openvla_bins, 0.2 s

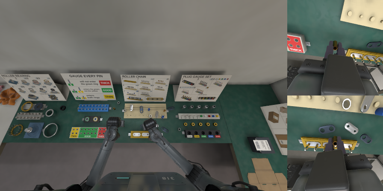R 40 267 824, 0 36 93, 97 -24 10, 16. L -198 252 828, 0 36 93, 100 0 0, 16. Base. Head 0 69. Camera 950, 0 -36 -93

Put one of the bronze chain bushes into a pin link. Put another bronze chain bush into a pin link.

127 144 110 128 128 128 27 157 129 117 128 128 128 24 128 128 128 128 128
